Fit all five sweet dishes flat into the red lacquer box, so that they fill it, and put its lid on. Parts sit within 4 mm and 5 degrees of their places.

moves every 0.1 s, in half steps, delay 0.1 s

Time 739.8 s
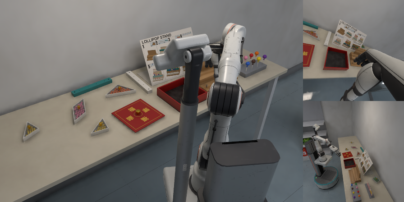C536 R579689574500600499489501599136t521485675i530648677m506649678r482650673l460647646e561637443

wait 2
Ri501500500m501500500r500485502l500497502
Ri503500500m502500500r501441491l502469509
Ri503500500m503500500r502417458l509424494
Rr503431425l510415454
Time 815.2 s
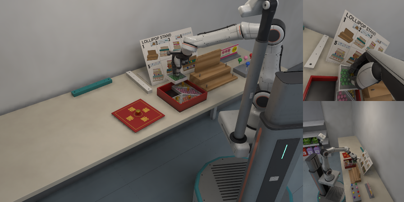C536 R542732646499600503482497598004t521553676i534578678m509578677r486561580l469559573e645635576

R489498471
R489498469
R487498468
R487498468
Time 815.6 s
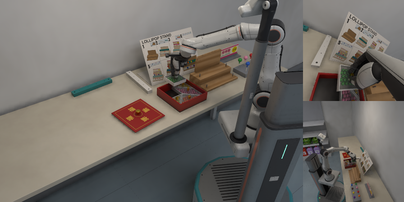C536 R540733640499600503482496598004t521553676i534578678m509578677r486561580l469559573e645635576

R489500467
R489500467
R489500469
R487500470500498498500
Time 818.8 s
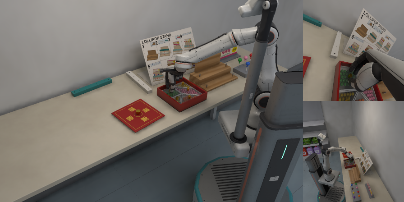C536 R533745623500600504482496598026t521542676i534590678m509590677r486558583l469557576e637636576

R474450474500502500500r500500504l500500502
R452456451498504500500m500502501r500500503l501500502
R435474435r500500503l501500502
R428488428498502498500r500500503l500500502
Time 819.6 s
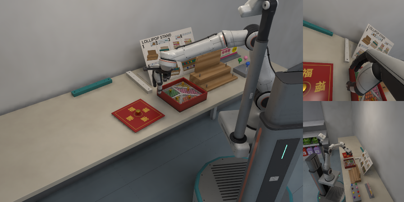C536 R511733602500600503485497599050t521531676i534602678m509603678r486557593l469557583e620641572

R423504425496502503500l501499501
R426508429496502503500
R433522434498502502500
R442538442498502502500
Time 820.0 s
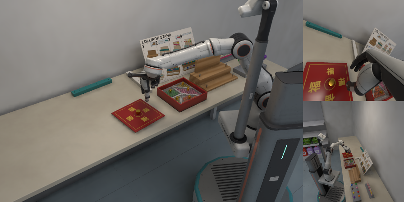C536 R494734585501600502488499599050t521531676i534602678m509603678r486557594l470556584e604650566

R460550462496502501500
R479552481
R493546493
R500536498
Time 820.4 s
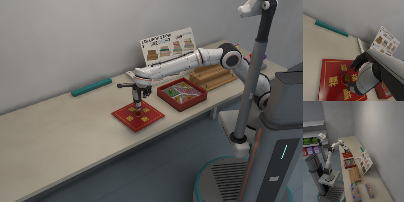C536 R484744575501600501490499599050t521531676i534602678m509603678r486557594l470556584e593660562

R502526502
R502520502
R502508502
R502502502
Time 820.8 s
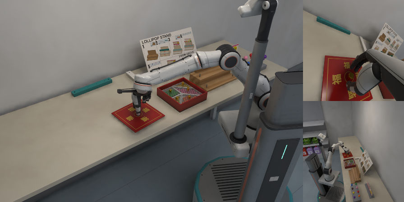C536 R484750575501600500489500599050t521531676i534602678m509603678r486557594l470556584e592661562

hold
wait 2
R504504501t500504501i499495500m500494500
R504510501
R506512501t500504500i500495500m500494500
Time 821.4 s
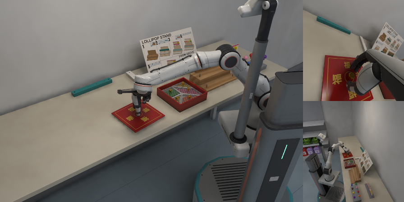C536 R484751575500600500489500599048t521532676i534601678m509601678r486557594l470556584e592661562

R506510501t500506500i500495500m500494500
Ri500495500m500494500
Rt500505500i500495500m500494500
Rt500505500i500495500m500494500
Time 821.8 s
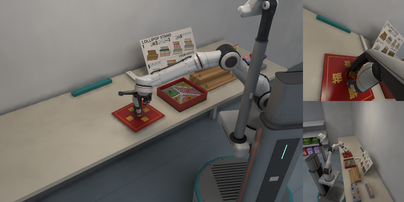C536 R485753575500600500489500599033t521539677i533594678m509593678r486557594l470556584e592661562

R502500502t500505500i500495500m500494500
Rt500505500i500495500m500494500
Rt500505500i500494500m500499500
Rt500502499i500499499m500498499
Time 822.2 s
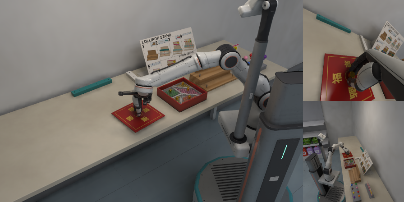C536 R485754575500600500489500599021t521544677i534588678m509586679r486557594l470556584e592661562

Rt500506498i499498499m500496498r500501498l500500499
Rt501509497i499496498m500494497r500500496l501500496
Rm500495498r500500496
Rr500500496l501501496
Rr500500496l501501496
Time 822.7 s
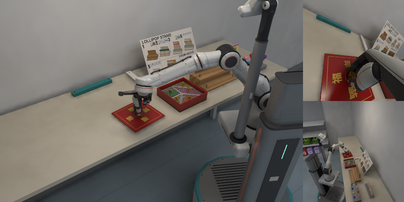C536 R485754575500600500489500599019t521546676i534587678m509585678r486557591l470556581e592661562

Rr500500496
Rr500501496l500501497
Rr499501496l500501497
hold
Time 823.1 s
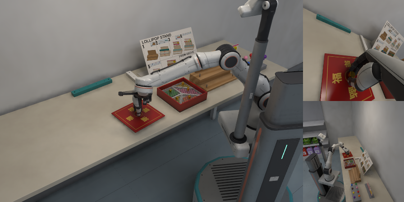C536 R485754575500600500489500599019t521546676i534587678m509585678r487557586l470557577e592661562

Rr499501496l500501497
hold
R502496500
R502488500r500502499l500501499
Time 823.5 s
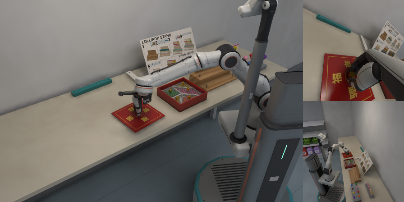C536 R485754575500600500489500599019t521546676i534587678m509585678r486558581l469559573e592661562

R500474500
R500452502t500509498i499495499r500502499
R507432503r500502499
R526420510500502502500t501511497i499494498m500495498
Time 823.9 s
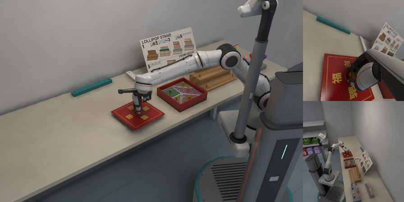C536 R485749575500600500489500599019t522546676i534587678m509585678r486560580l469560572e593660562

R551422516m500494498
R579446526500504500500t501511497
R598470533
R609490535500504498500
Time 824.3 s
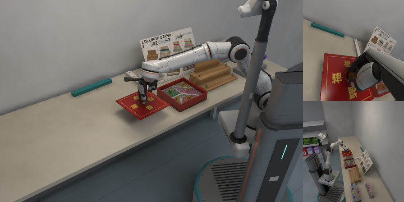C536 R495734578499600500491500600018t522546676i534587678m509584678r486561579l469560572e604650564

R609496535500504498500
R611500537
R609498537502504498500
R611498537
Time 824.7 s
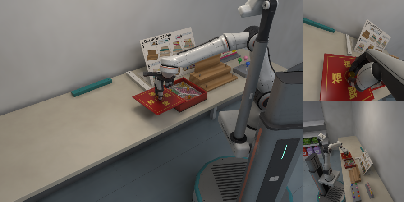C536 R515733585499600500492500600018t522546676i534587678m509584678r486561579l469560572e625640569

R611498535499504496500
R611498535499504496500
R607498536502504498500
R603500534502504498500
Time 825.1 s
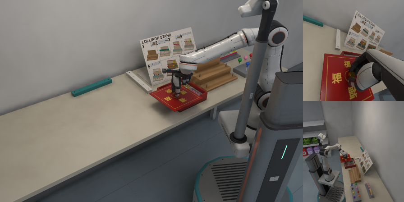C536 R541733594499600499495501600018t522546676i534587678m509584678r486561579l469560572e647635572

R596504531501504496500
R579508526501504496500
R562510521
R539510514
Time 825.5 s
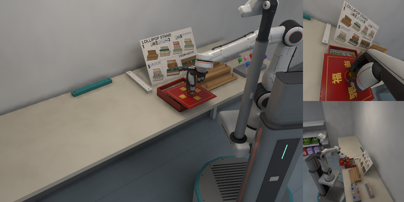C536 R561734600499600500497500600018t522546676i534587678m509584678r486561579l469560572e666636574

R522510509500502498500
R509506503
hold
hold
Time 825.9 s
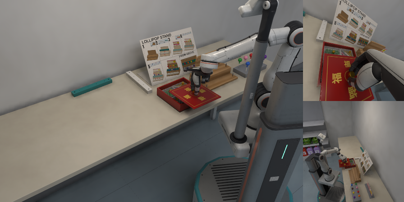C536 R567736602499600499498501600018t522546676i534587678m509584678r486561579l469560572e670636574

hold
R502498502
hold
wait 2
R495498507
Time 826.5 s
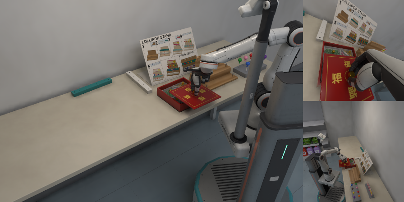C536 R567736602500600499498501600018t522546676i534587678m509584678r486561579l469560572e670636574

R488500516
R476500528502500500500
R468502540
R458502551502500500500
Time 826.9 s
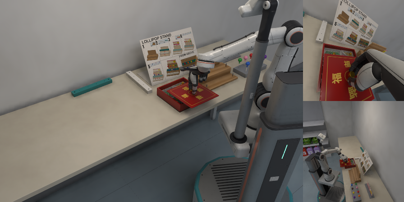C536 R563737607500600500498500600018t522546676i534587678m509584678r486561579l469560572e666636573

R453502558504500499500
R456502554
R466502542
R480500527
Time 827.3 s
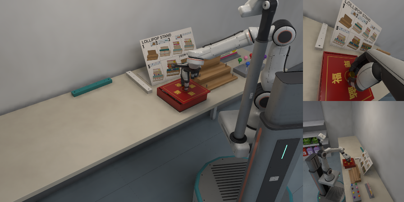C536 R553738618502600501498499600018t522546676i534587678m509584678r486561579l469560572e654635573

R488498516
hold
R498496502502500502500
hold
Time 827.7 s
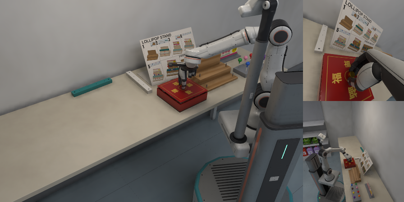C536 R550738621501600501498499600018t522546676i534587678m509584678r486561579l469560572e650635574

hold
hold
R502500500
R502502500502500500500
R502506500
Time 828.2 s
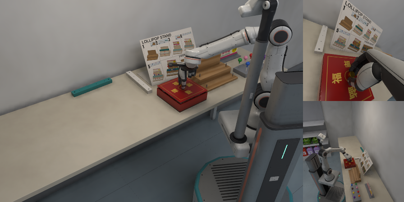C536 R550739621501600502498498600018t522546676i534587678m509584678r486561579l469560572e650635574

R502506500
R502506500
R504506499
R504506499
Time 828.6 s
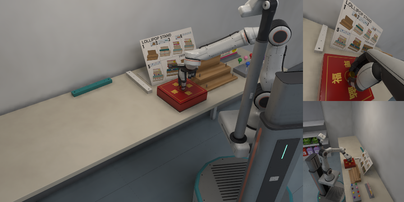C536 R550740621501600503498497600018t522546676i534587678m509584678r486561579l469560572e649635574

R502504500
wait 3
Rt500506498i499497499m500498499
Rt501500500i500500501m500499500
R502500500t500499500i500501500m500501500
Rt500499500i500502500m500502500
R502496500t500498500i500502499m500503500
R502490500t500497500i500503500m500503500
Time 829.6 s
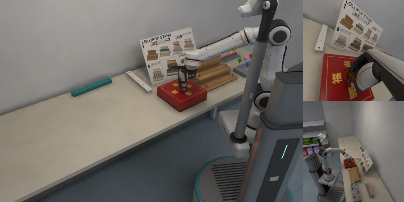C536 R550741621501600503498497600021t521544677i534588678m509585678r486561579l469560572e649635574

R502480502t500492500i500508500m500511500r500497504l501498504
R502472502t500487500i500513500m500515500r500495505l500498504
R502462500t500486500i500514500m500516500r500499507l501497508
R502452500498500500500t500491500i500509500r500499505l500499505
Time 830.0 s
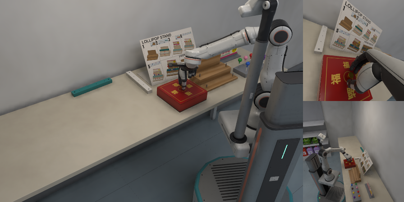C536 R550737621501600503498497600039t521536677i534597678m509597678r486558583l469558575e651635574

R502436500r500500504l500500504
R502424502498500500500r500500503l501500502
R502418502498500500500r500500503l501500502
R502424502498500500500r500500503l501500502
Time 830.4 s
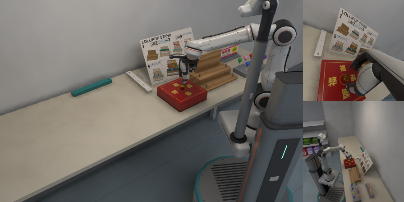C536 R550724621500600502498498600057t521527677i534606678m509606678r486557589l469557581e655635573

R502432502r500500503l500500502
R502446502498500500500r500500503
R502464502l500499501
R502480502l501499501
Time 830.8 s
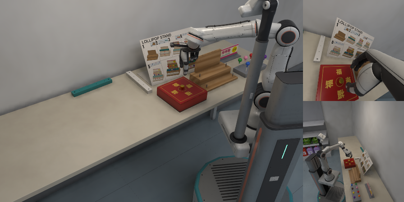C536 R550710621500600500498500600058t521527677i534606678m509606678r486557593l469556584e658635572

R502490500
hold
hold
hold
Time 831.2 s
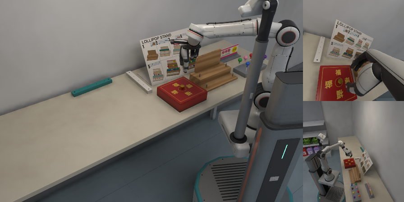C536 R550707621500600500498500600058t521527677i534606678m509606678r486557594l470555585e658635572

hold
hold
hold
hold
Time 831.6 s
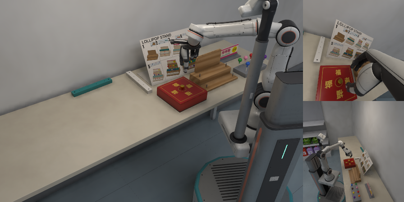C536 R550707621500600500498500600058t521527677i534606678m509606678r486557594l470555585e658635572

hold
hold
hold
hold
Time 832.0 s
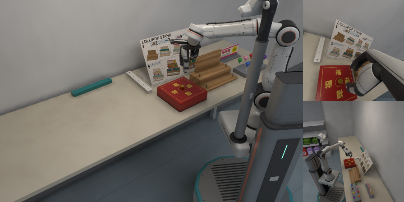C536 R550707621500600500498500600058t521527677i534606678m509606678r486557594l470555585e658635572

done
